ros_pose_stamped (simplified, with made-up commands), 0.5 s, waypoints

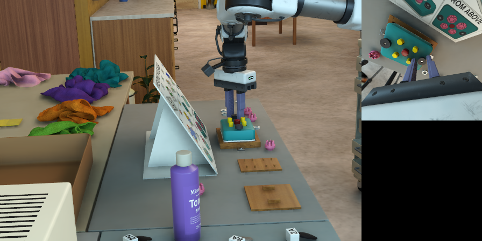R 511 -333 60, 0 1 -100, 48 -88 -1, 26. Base. Camera 1008 1079 497, -23 -93 -29, -97 25 -4
pose: {position: {x: 0.5113, y: -0.3330, z: 0.0600}, orientation: {x: -0.969, y: -0.248, z: 0.001, w: 0.003}}
gripper: {position: 0.0256}
base: {forward: 0.0000, left: 0.0000, turn_left: 0.000}

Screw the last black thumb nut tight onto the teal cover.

pose: {position: {x: 0.5114, y: -0.3332, z: 0.0608}, orientation: {x: -0.969, y: -0.248, z: -0.003, w: 0.005}}
gripper: {position: 0.0077}
base: {forward: 0.0000, left: 0.0001, turn_left: 0.000}
